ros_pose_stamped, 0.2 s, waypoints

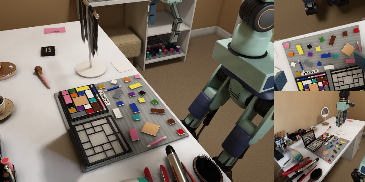R 360 -112 327, 4 -1 -100, -4 100 -1, 138. Base. Camera 832 635 732, -37 -70 -61, -90 43 5
pose: {position: {x: 0.3603, y: -0.1117, z: 0.3274}, orientation: {x: -0.020, y: 1.000, z: -0.006, w: 0.020}}
gripper: {position: 0.1380}
base: {forward: 0.0000, left: 0.0000, turn_left: 0.000}

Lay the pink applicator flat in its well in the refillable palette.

pose: {position: {x: 0.3518, y: -0.0861, z: 0.3322}, orientation: {x: -0.027, y: 0.999, z: -0.001, w: 0.025}}
base: {forward: -0.0002, left: 0.0000, turn_left: 0.000}
